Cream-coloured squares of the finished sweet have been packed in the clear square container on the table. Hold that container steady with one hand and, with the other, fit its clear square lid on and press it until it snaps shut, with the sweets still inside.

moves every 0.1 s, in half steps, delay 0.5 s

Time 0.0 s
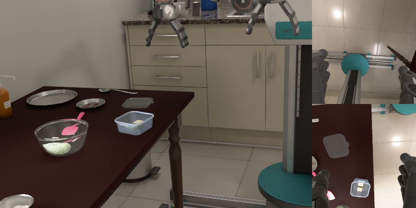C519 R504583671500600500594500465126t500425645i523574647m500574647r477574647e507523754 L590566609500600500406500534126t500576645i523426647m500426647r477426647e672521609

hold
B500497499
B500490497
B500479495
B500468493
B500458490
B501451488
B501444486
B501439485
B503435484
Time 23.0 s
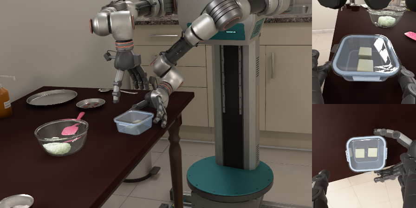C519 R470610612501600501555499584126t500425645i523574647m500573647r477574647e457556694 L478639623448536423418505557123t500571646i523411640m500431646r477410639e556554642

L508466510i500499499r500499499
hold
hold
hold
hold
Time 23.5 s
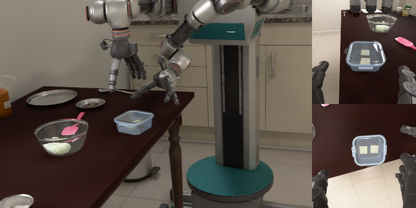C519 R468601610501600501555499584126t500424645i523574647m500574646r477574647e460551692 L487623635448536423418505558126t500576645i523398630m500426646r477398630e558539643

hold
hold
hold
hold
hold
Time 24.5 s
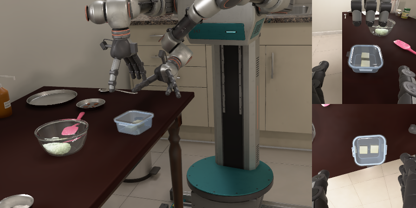C519 R468601610501600501555499584126t500424645i523574647m500574647r477574647e460551692 L488619636448536423418505557126t500576645i523397629m500426646r477398629e559536643

done
